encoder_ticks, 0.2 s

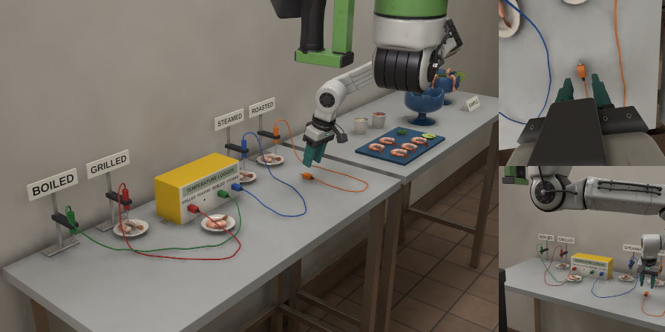R joints 88 90 -121 94 -98 44 -160, 706 -320 68, 26 -4 -97, -16 -99 0, 38. Torso joints 540. Base. Camera -81 1162 759, 52 -76 -39, -83 -57 -1
3047,3073,667,3116,931,2552,223,38,540,0,0,2048

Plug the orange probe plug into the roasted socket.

3044,3067,664,3111,927,2549,223,38,540,0,0,2048
